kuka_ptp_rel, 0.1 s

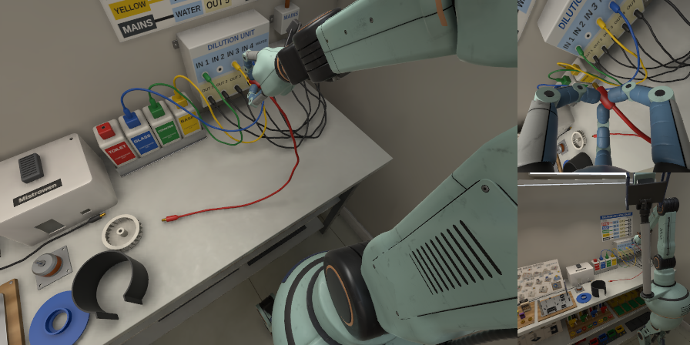R joints 18 -11 135 70 17 84, 444 -75 314, 72 4 -70, -67 -26 -70, 13, tips 0 -14 132, 14 7 132, -13 7 132. Torso joints 307. Base. Head -32 58. Camera 28 173 695, 45 -28 -85, -53 -85 0

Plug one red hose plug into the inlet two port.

PTP_REL {A1 -3.07, A2 3.85, A3 -1.82, A4 0.03, A5 -5.94, A6 -0.11}
GRIP(0.3)
SET_base({forward 0.3, left -0.2, turn_left 0.00})
